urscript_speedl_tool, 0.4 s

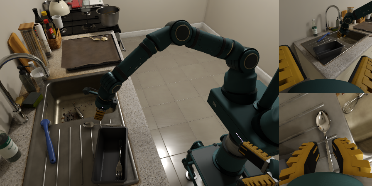R -199 676 600, -39 92 0, 1 0 100, 25. L 235 455 234, -90 7 43, 43 21 88, 87. Camera 772, -1 68 74, 100 2 0

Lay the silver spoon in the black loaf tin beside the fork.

speedl(in_tool([-0.057, -0.004, 0.105, 0.00, -0.10, 0.00]), a=5) # right
rq_move(186) # right
speedl(in_tool([0.000, 0.000, 0.000, 0.00, 0.00, 0.00]), a=5) # left
rq_move(1) # left
